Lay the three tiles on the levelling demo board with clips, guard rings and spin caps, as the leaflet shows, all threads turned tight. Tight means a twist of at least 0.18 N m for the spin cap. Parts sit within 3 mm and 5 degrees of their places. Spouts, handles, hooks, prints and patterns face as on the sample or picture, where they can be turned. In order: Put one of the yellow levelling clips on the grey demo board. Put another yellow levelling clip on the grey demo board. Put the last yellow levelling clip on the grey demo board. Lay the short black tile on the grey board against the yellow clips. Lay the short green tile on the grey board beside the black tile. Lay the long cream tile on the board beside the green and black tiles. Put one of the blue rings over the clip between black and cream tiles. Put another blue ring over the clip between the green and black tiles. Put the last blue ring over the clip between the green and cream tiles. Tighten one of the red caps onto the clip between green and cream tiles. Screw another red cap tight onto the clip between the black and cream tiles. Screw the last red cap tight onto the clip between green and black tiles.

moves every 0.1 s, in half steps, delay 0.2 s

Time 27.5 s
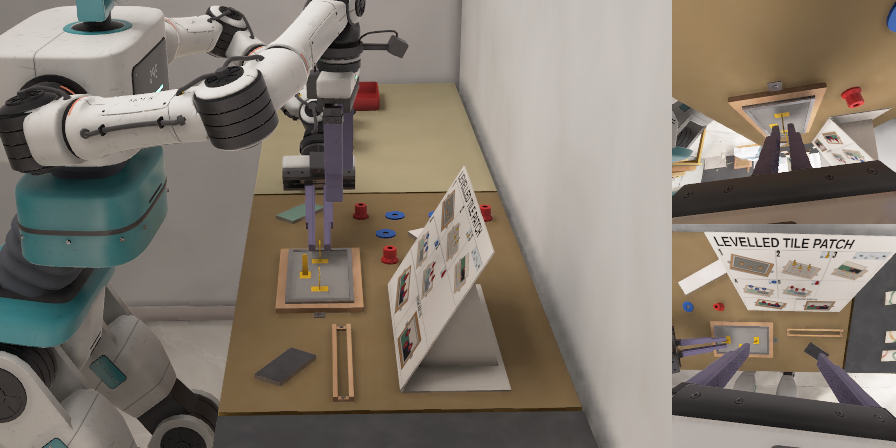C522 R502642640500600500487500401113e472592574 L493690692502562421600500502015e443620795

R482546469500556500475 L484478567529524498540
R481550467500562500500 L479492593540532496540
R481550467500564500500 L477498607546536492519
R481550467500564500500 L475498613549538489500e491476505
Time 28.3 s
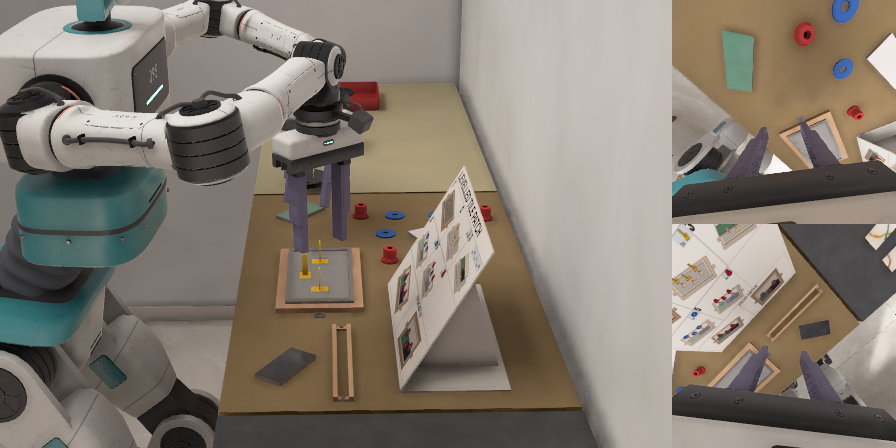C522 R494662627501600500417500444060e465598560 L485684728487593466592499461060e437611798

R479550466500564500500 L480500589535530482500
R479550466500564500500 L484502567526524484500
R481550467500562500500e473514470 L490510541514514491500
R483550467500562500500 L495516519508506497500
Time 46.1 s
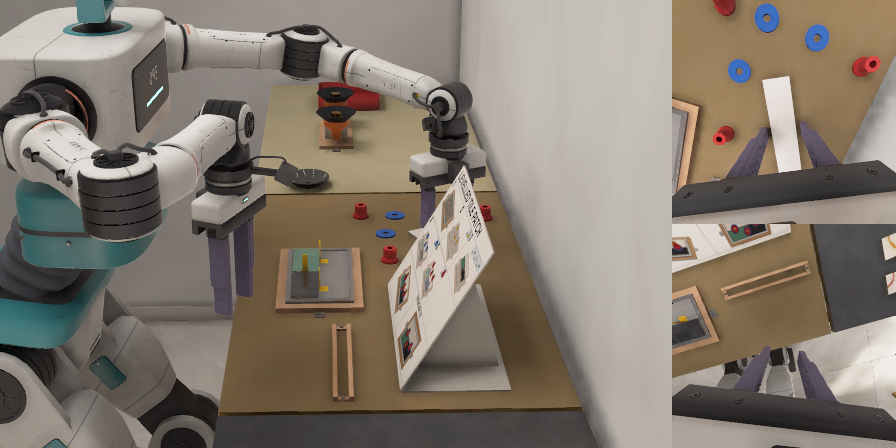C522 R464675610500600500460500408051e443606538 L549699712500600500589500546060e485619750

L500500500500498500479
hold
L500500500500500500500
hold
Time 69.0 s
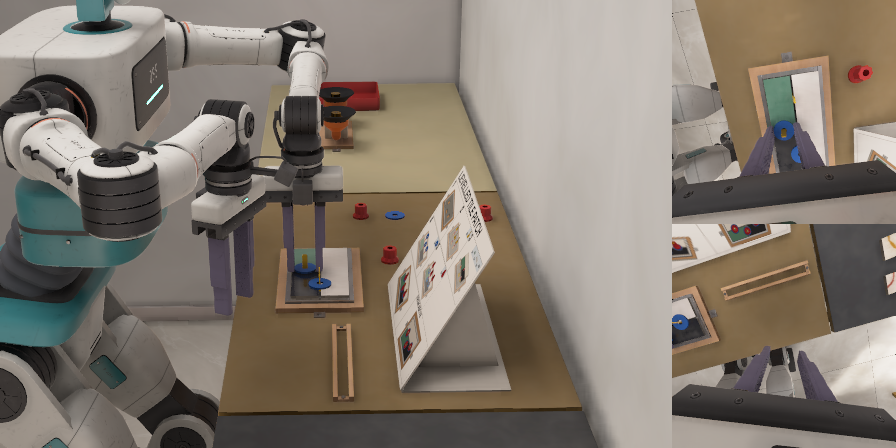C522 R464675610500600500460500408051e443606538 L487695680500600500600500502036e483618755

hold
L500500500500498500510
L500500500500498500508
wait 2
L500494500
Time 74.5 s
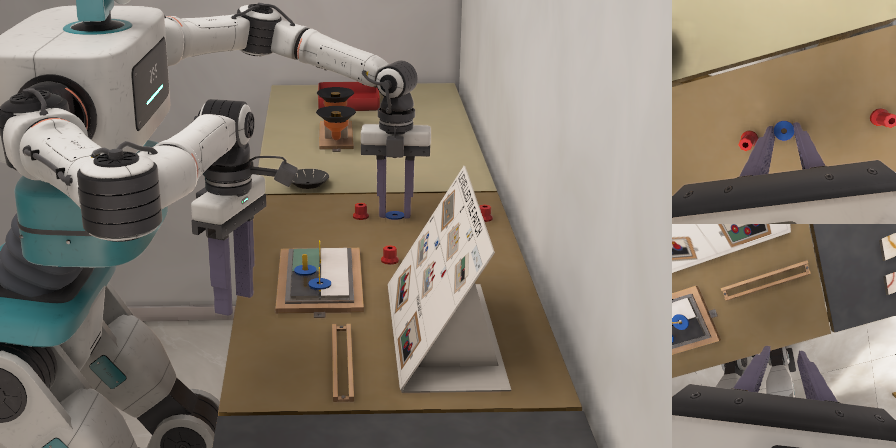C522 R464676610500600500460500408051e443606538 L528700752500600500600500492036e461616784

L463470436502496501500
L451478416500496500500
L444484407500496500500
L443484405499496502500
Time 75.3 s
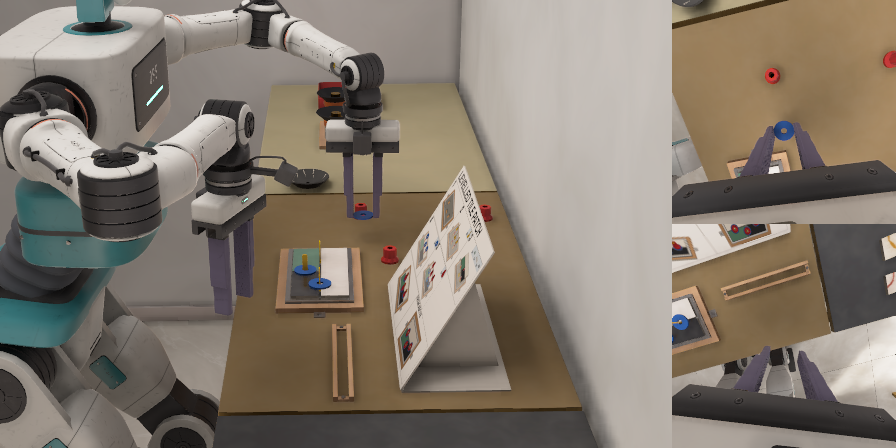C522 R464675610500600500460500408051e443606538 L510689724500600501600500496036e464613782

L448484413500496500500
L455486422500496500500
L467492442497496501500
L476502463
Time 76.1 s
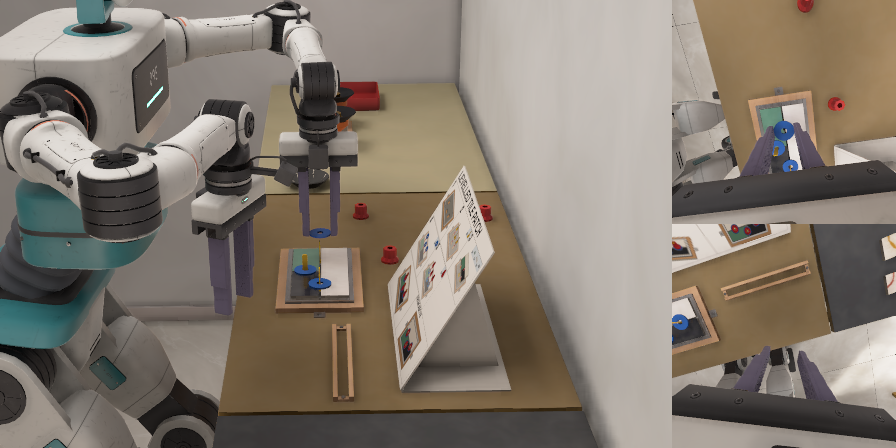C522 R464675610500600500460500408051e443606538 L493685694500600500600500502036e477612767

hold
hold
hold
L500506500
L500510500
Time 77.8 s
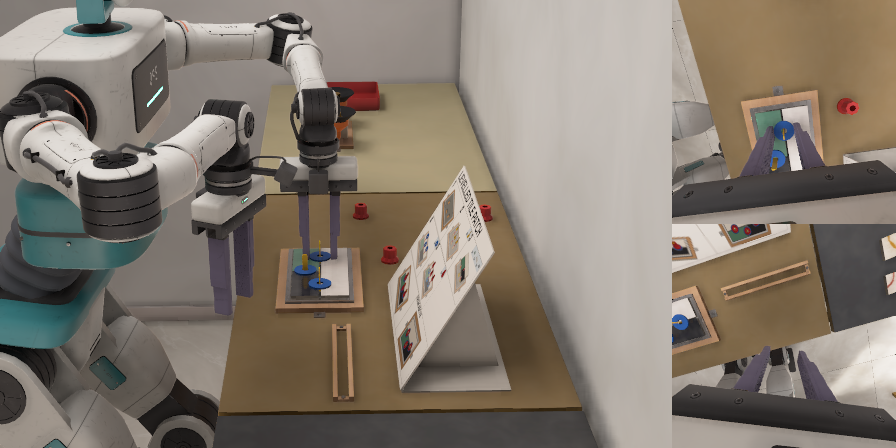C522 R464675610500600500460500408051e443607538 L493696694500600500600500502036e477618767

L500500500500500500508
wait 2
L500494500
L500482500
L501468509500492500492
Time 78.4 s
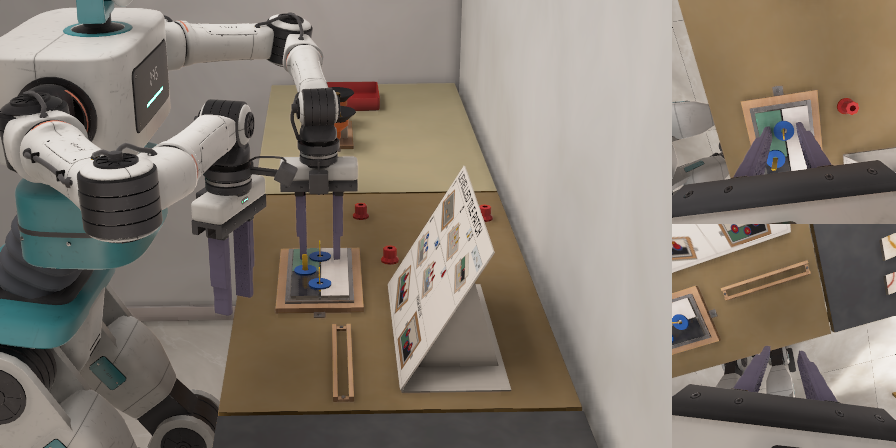C522 R464676610500600500460500408051e443607538 L493696694500600500600500502044e477618767

L499456523500480500500
L500462543500464500500
L503480563500446500500e457486554
L502496576500436500500e450488558
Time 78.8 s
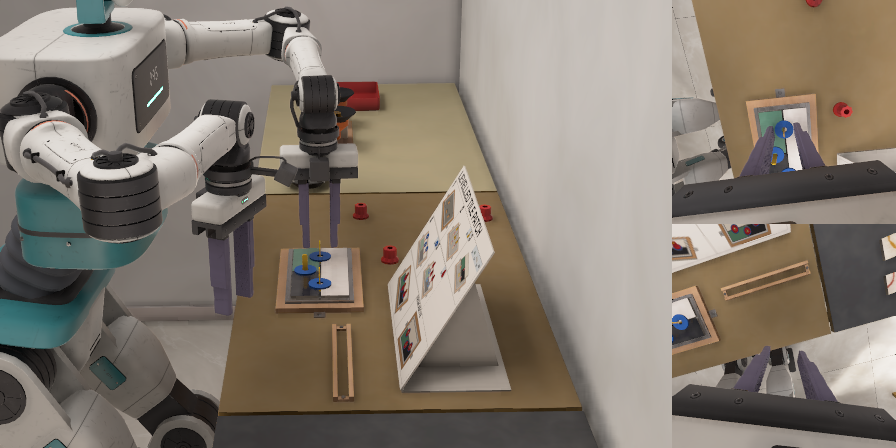C522 R464676610500600500460500408051e443607538 L493689696500600500600500509036e476615769

L501502580500432500500
L501502580500432500500
L504498579502432501500
L504500579502432501500
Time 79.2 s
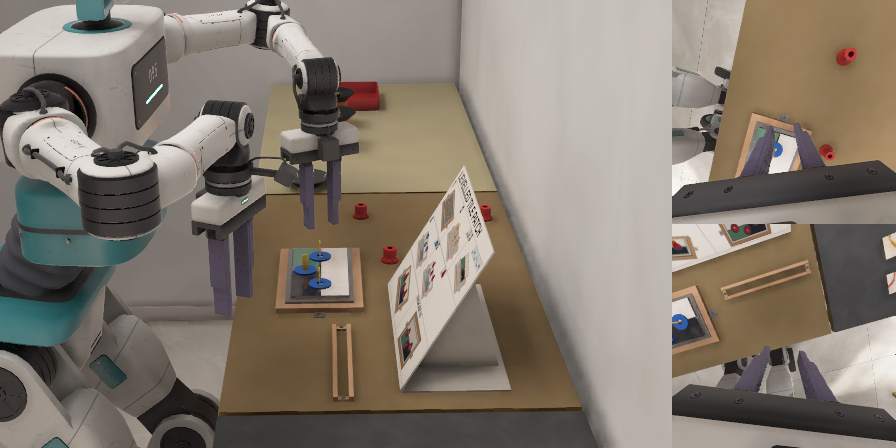C522 R464676610500600500460500408051e443606538 L493687712500600499585500552036e465613782

L505500579502434501500
L516500579500434500500
L533500580500432500500
L549500577502436501500
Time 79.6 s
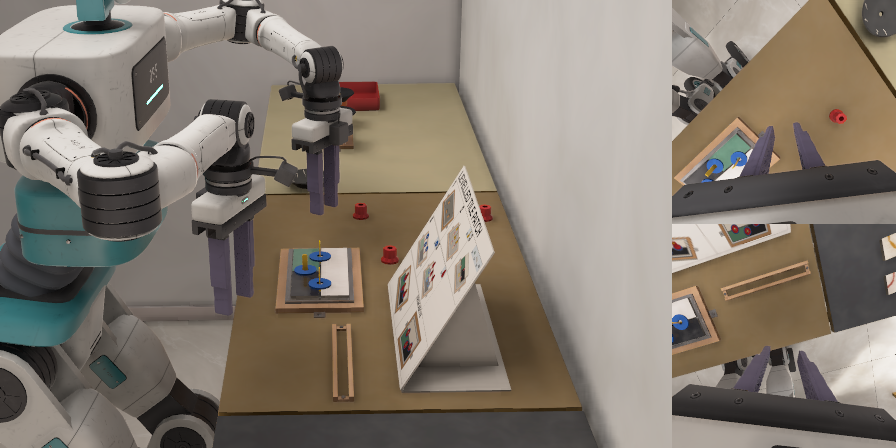C522 R464675610500600500460500408051e443606538 L494687729500600500549500587036e452612791

L563500570502442501500
L560504556500454500500
L545508539501468498500
L527510524503480499500
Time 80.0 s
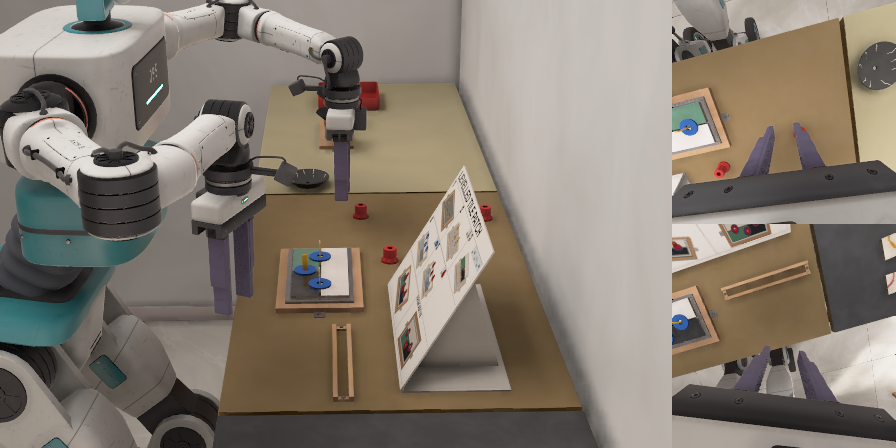C522 R464675610500600500460500409051e443606538 L504687746499600500502500600036e447612794

L512510509e508496497
L504510501
hold
hold
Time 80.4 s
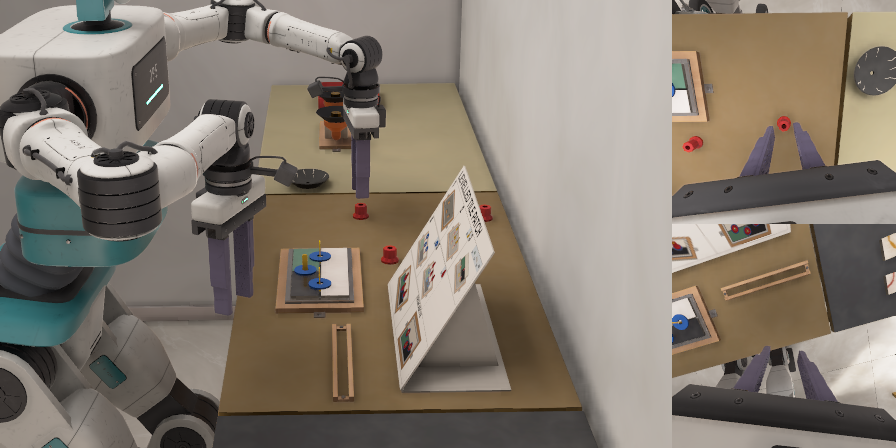C522 R464676610500600500460500408051e443606538 L511689752499600500485500599036e449612793

hold
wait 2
L498508499
L498516499
L500524500
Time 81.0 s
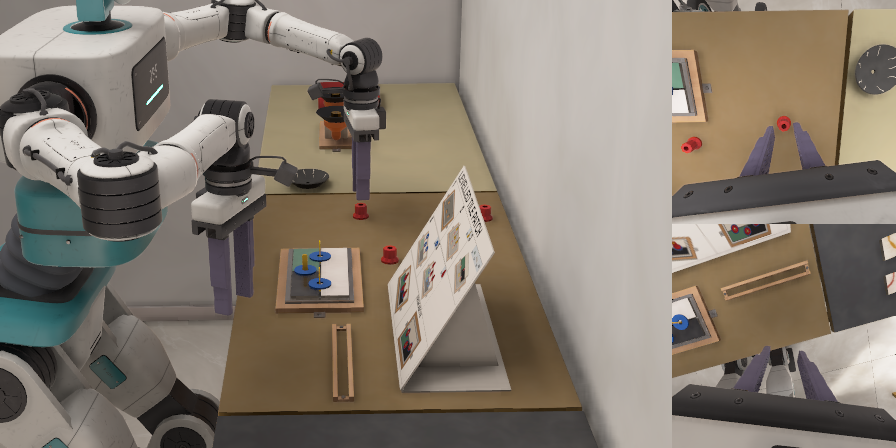C522 R464675610500600500460500408051e443606538 L511689752500600500485500599036e449612793

L500528500
L500526500
L500520500
L500514500
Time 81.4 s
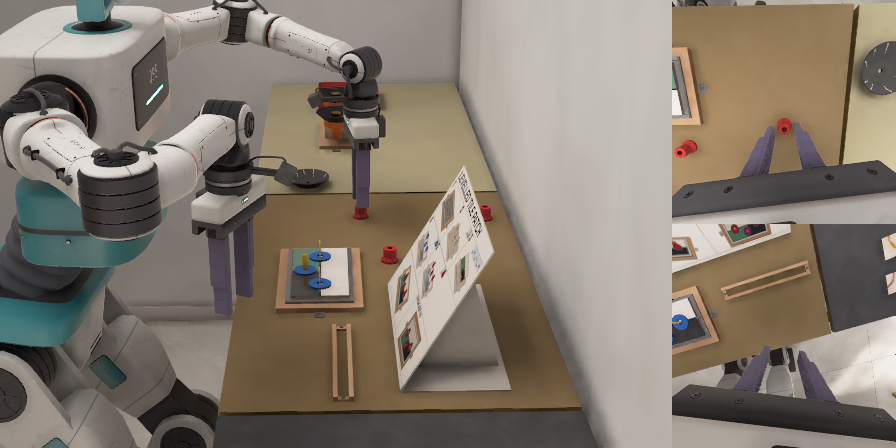C522 R464676610500600500460500408051e443606538 L511694752500600500485500599036e450613792

L500510500
L500506500
hold
hold
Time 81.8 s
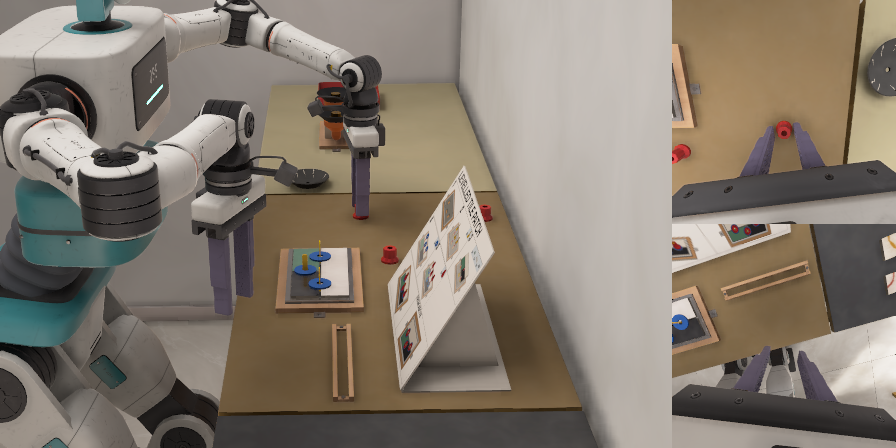C522 R464675610500600500460500408051e443606538 L511698752500600500485500599036e450614792

L500500500498500499479
hold
L500500500500500500500
hold
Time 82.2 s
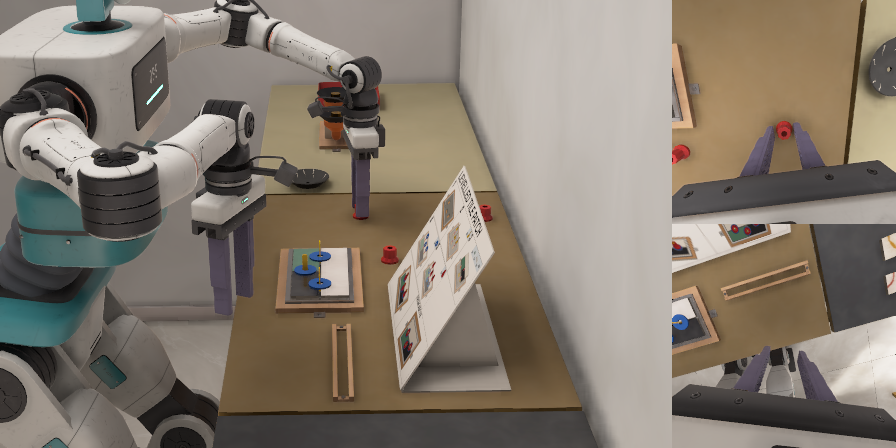C522 R464676610500600500460500408051e443606538 L511698752500600500485500599036e450614792

hold
hold
hold
hold
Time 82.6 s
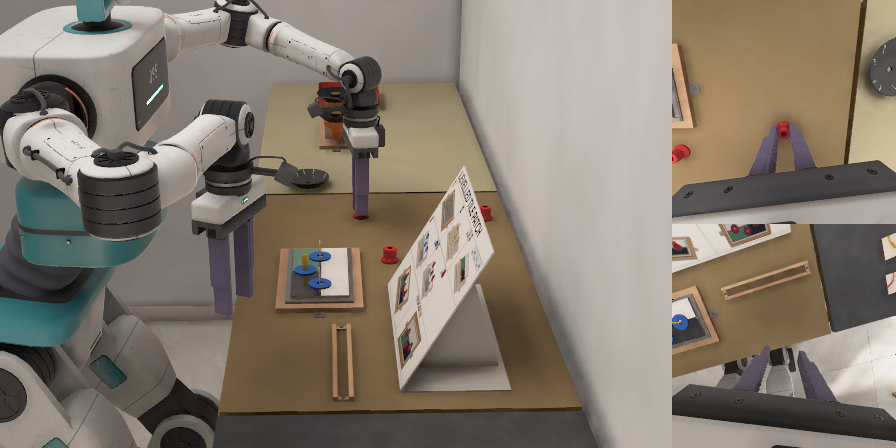C522 R464676610500600500460500408051e443606538 L511698752500600500485500599021e450614792

L500488500500500500490
L500474496500498500500
L494466478500486500500
L484466453500472500500
L477470422500456500500
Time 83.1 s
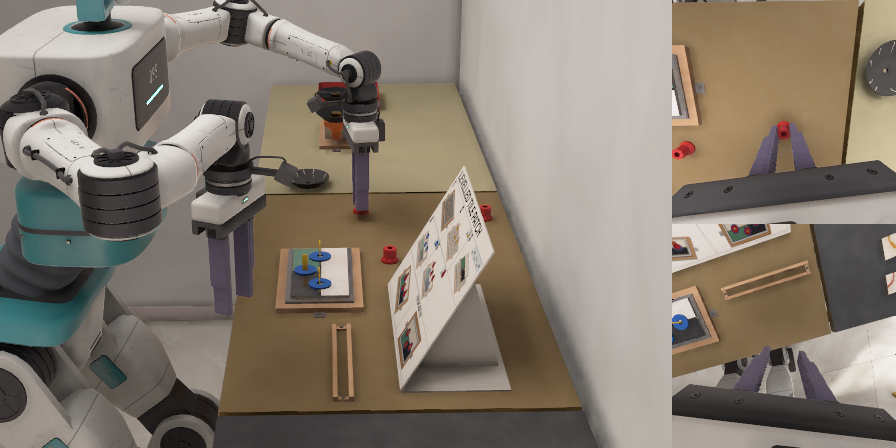C522 R464675610500600500460500408051e443606538 L511694751500600500483500599021e450614793

L468476400500442500500
L464480389499434502500e548492470
L465480387499432502500e557496460
L465480387499432502500e563498449
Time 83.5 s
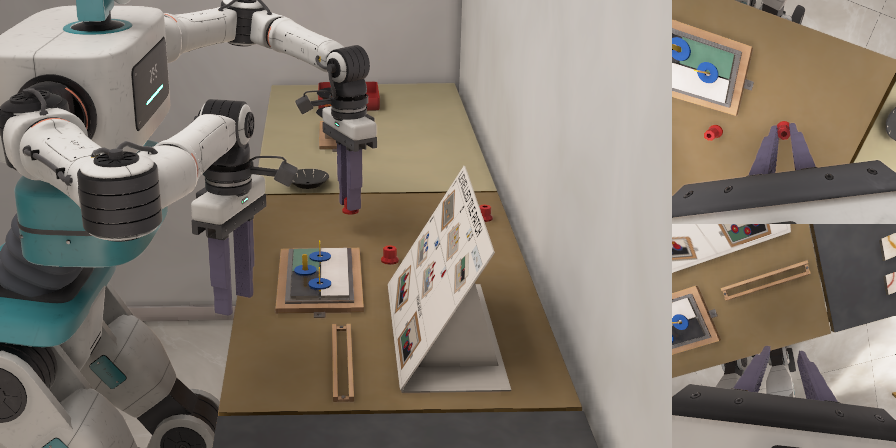C522 R464676610500600500460500408051e443606538 L505688733501600500449500586021e454613790

L465480387500434500500
L467480397500438500500
L472484407497444501500
L480492430497456501500
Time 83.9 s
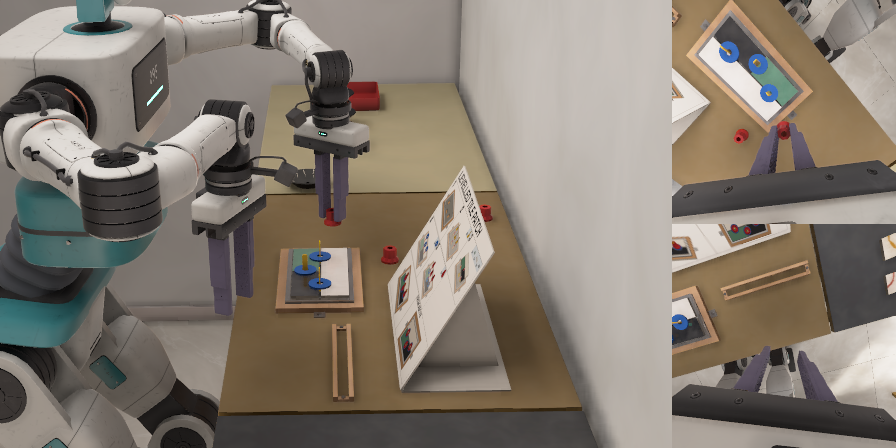C522 R464676610500600500460500408051e443606538 L497684708500600501414500551021e468612779

L486498454498470499500
L492504476498484499500
L497508490
L500508500
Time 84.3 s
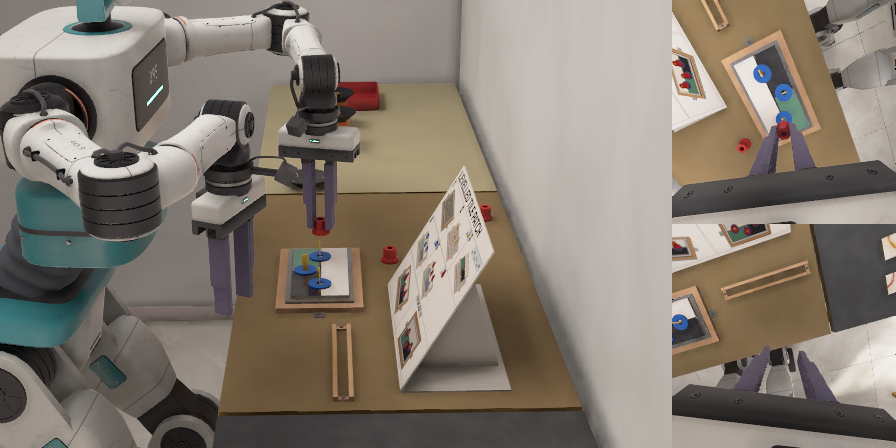C522 R464676610500600500460500408051e443606538 L493682695500600500403500525021e476613768

hold
hold
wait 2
L500502500500490500500
L501504498500482500500
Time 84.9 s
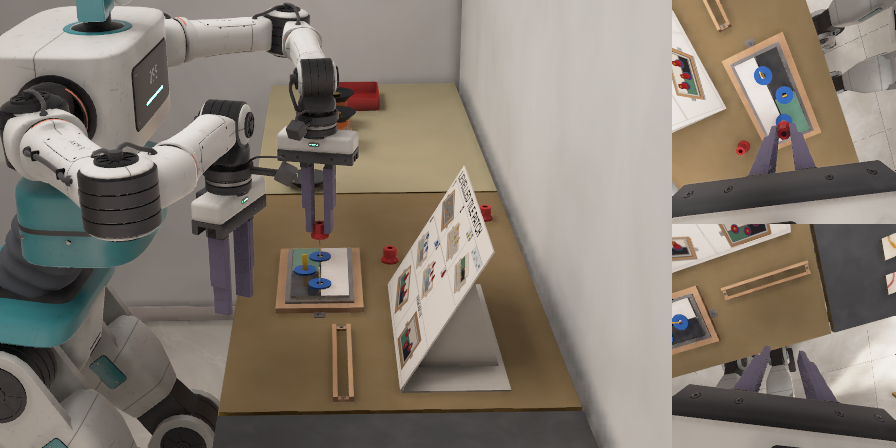C522 R464676610500600500460500408051e443606538 L493683694500600500403500524021e477613768

L499506497500482500500
L499508497500484500500
L500510500
L500512500
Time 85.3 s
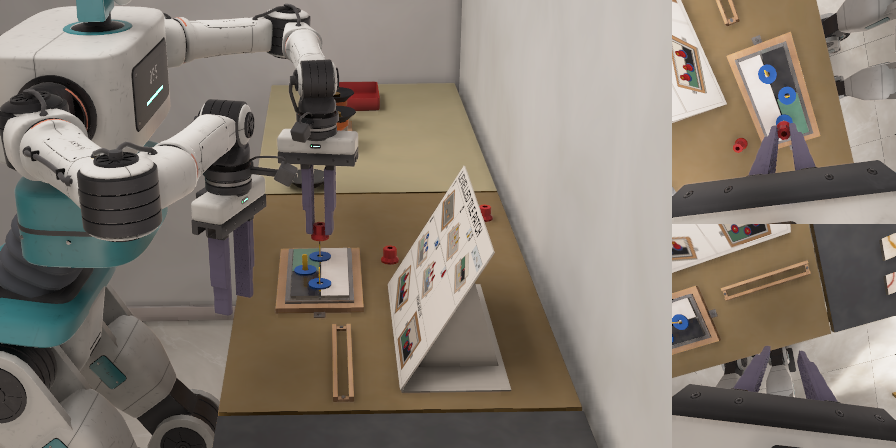C522 R464676610500600500460500408051e443606538 L493684694500600500401500514021e477614768

L500514500
L500518500
L500520500
L500518500
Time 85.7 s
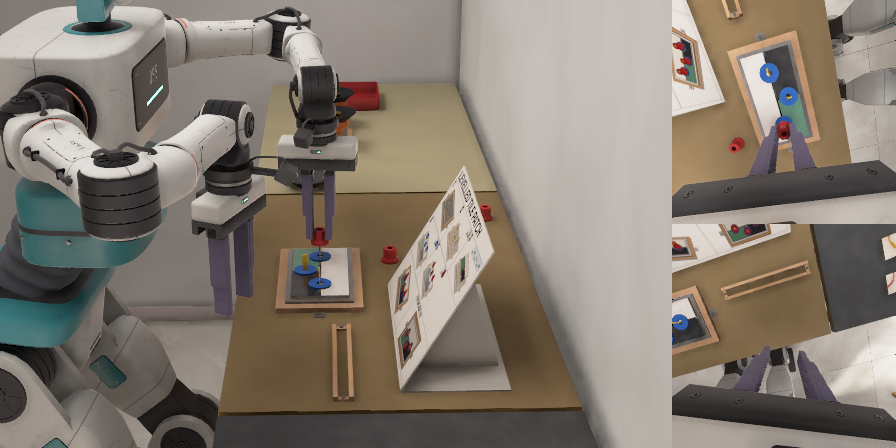C522 R464676610500600500460500408051e443606538 L493687694500600500401500510021e477615767

L500514500
L500510500
hold
hold
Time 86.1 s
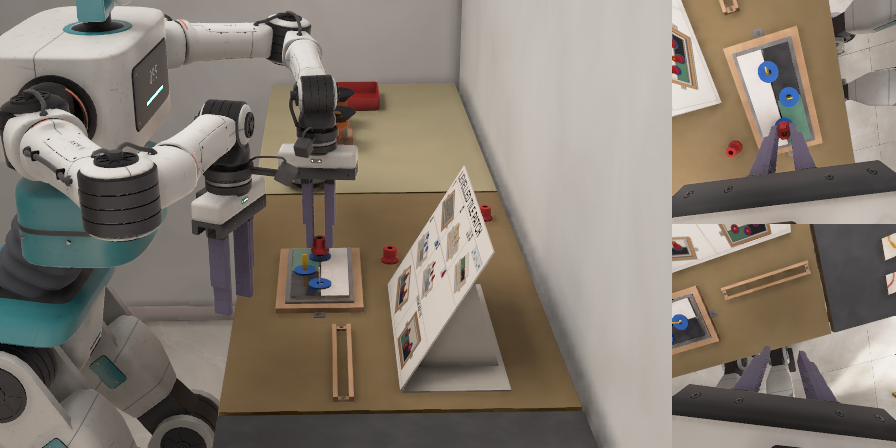C522 R464675610500600500460500408051e443606538 L493691694500600500401500510021e477617767

L500504500500524500500
L500504500500552500500
L500504500500580500500e500492500
L499504502500600500500
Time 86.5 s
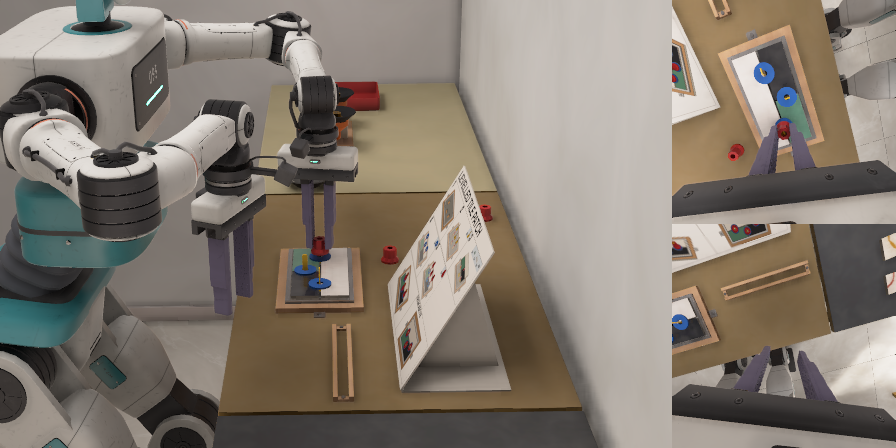C522 R464676610500600500460500408051e443606538 L493691694500600500403500523021e477617767

L499504502500608500500
L499504502500610500500
L499504502500610500500e502488501
L499504502500610500500
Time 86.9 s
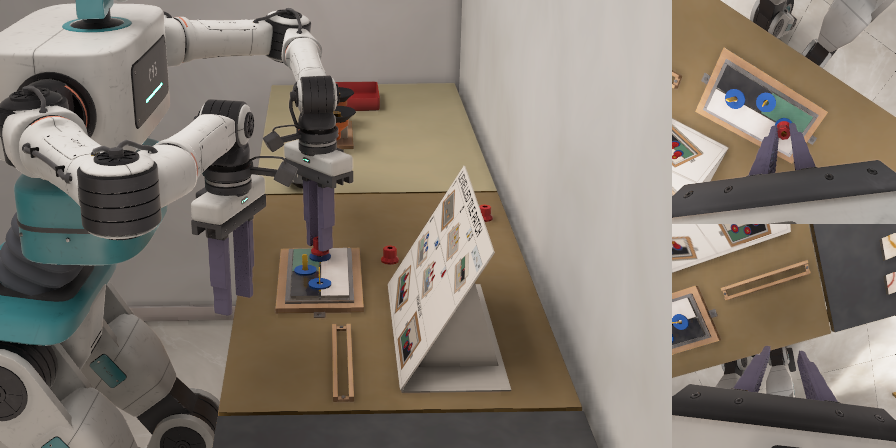C522 R464676610500600500460500408051e443606538 L493691694500600499443501582021e477616767

L500504500500610500500
L500504500500610500500
L500504500500610500500
L500504500500610500500e501492498
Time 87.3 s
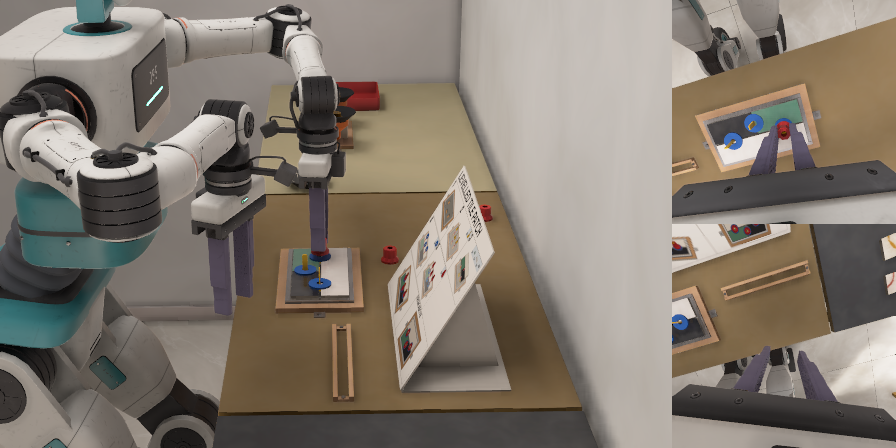C522 R464675610500600500460500408051e443606538 L493691694500600500522501598021e477614767

L502504501500612500500
L502504501500612500500
L500502500500610500500
L500502500500608500500
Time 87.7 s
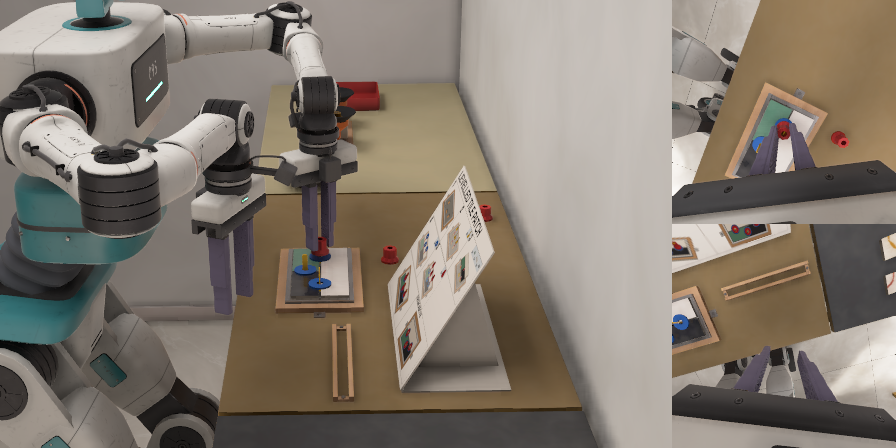C522 R464675610500600500460500408051e443605538 L493691694500600500587500549021e477612767

L500502500500608500500e503488499
L500502500500610500500
L500502500500610500500
L500502500500610500500
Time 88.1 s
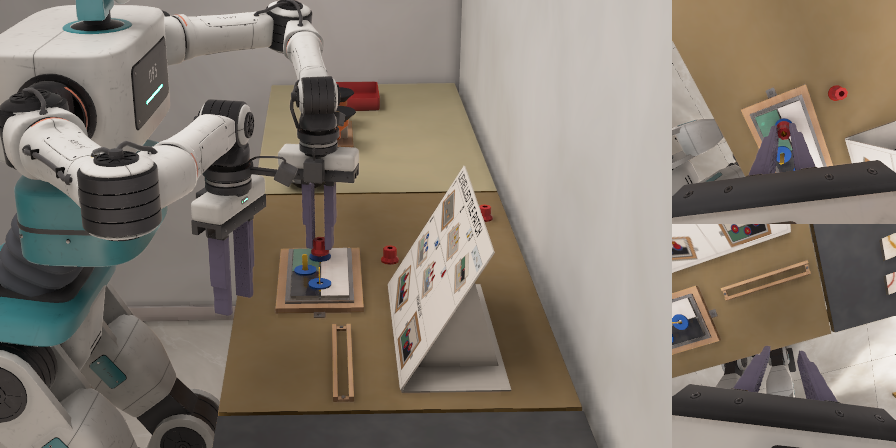C522 R464676610500600500460500408051e443606538 L493691694500600500595500470021e478611767

L500502500500610500500
L500502500502610501500
L500502500502608501500e504488495
L500502500500608500500
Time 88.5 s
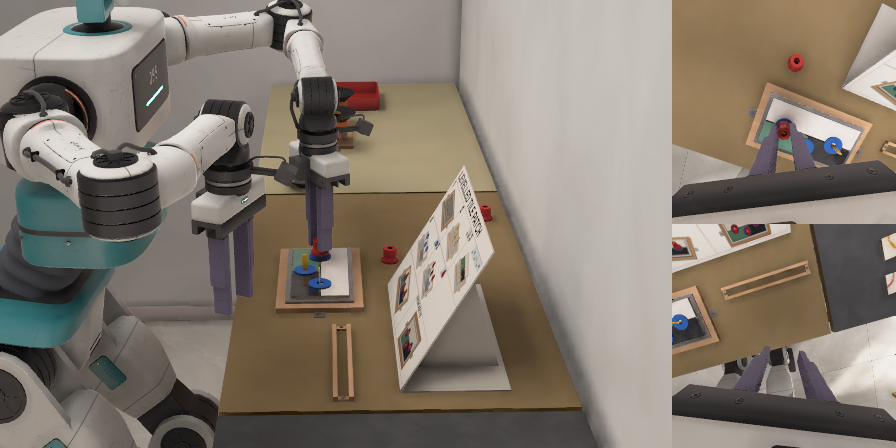C522 R464675610500600500460500408051e443606538 L493691694500600500542500409021e478611767

L500502500500610500500
L500502500500610500500
L500502500500610500500
L500502500500606500500
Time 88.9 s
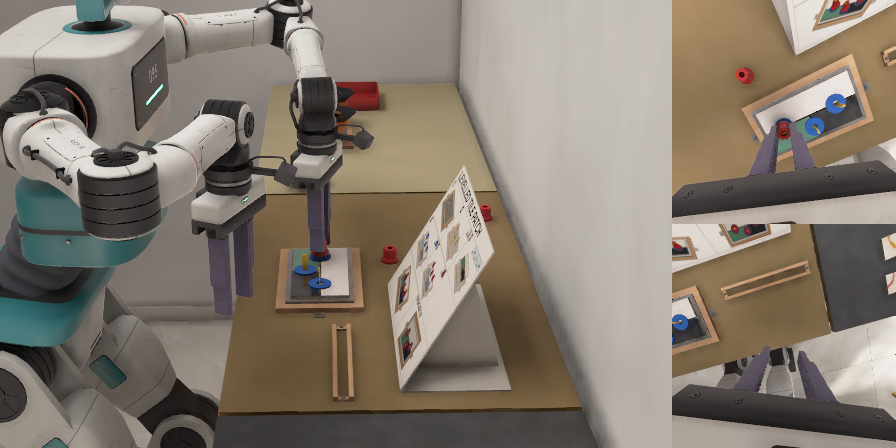C522 R464675610500600500460500408051e443606538 L493691694500600500462500408021e478609766

L500502500500588500500e500490500
L500502500500566500510
L500500500500536500500
hold
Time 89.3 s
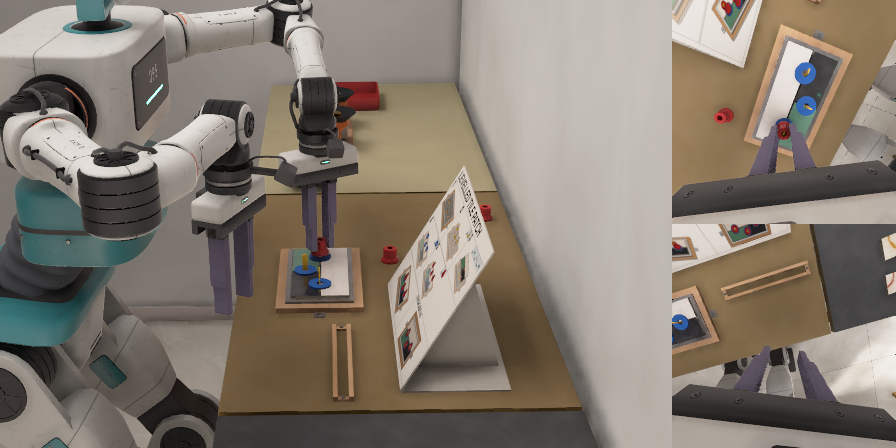C522 R464675610500600500460500408051e443606538 L493691694500600500411500455021e478608766

hold
L500500500501496498500
L500500500500476500500
L500500500500452500500
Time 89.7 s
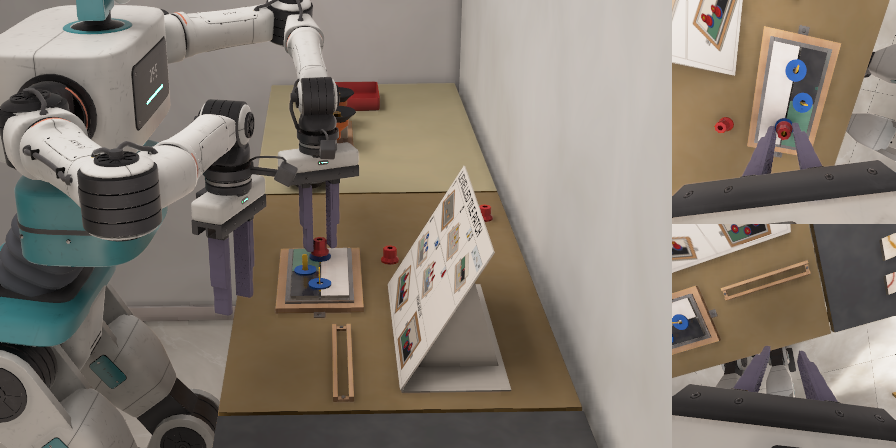C522 R464676610500600500460500408051e443606538 L493691694500600500407500464031e478608766

L500500500500426500500
L500500500500406500500
L502500501500398500500
L502500501500398500500e502500501
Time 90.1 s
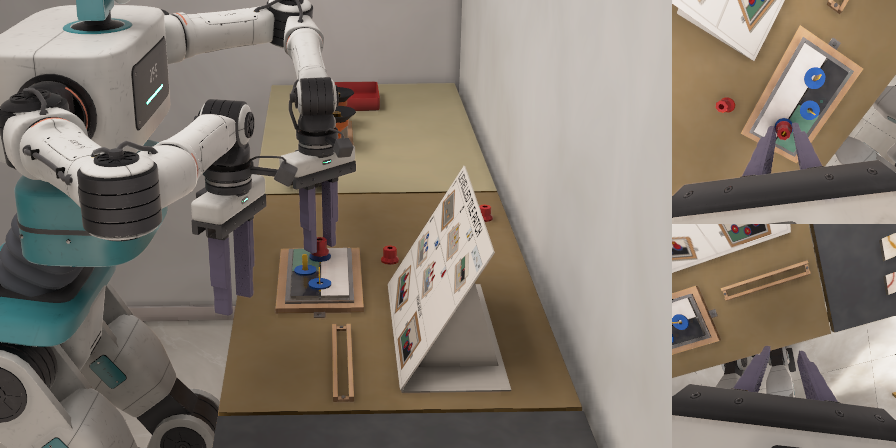C522 R464675610500600500460500408051e443606538 L493691694500600500430500429031e478608766

L500500500500398500500
L500500500500396500500
L499500502500396500500
L499500502500398500500
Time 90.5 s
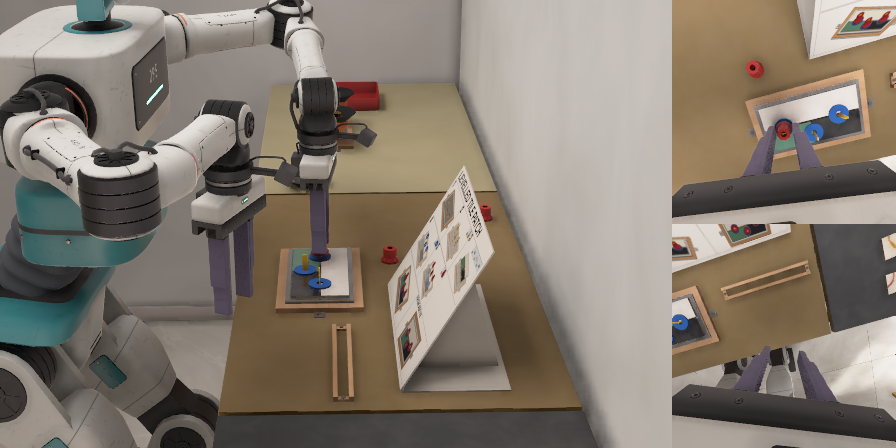C522 R464676610500600500460500408051e443606538 L493691694500600501490501400031e478609766

L500500500500398500500e499502502
L500500500500396500500
L498500499500396500500
L500500500500398500500
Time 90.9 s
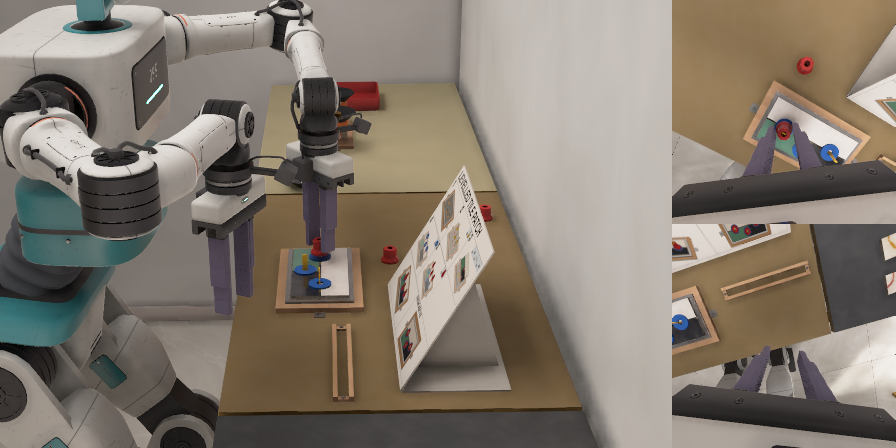C522 R464675610500600500460500408051e443606538 L493691694500600501571501429031e478611766

L500500500498398499500e497502503
L500500500501396498500
L498500499500396500500
L498502499500398500500
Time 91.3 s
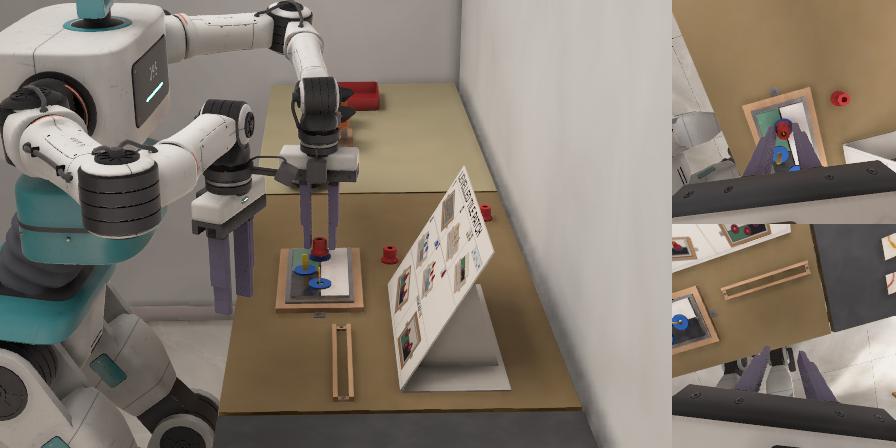C522 R464675610500600500460500408051e443605538 L493691694500600500600500500031e478612767

L500500500500398500500e500504500
L500500500500398500500
L500498500500398500500
L500498500500396500500
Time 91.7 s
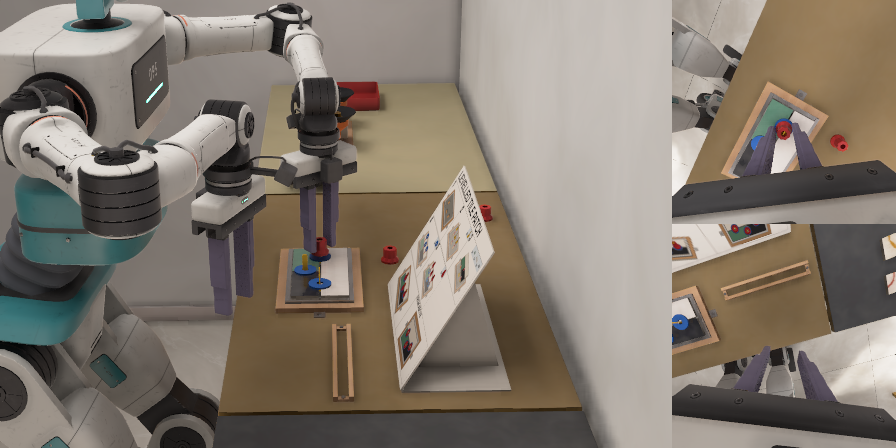C522 R464676610500600500460500408051e443606538 L493691694499600500572501570031e477613767

L500500500501396498500e500500500
L501500498501398498500
L501500498500398500500
L500500500500396500500
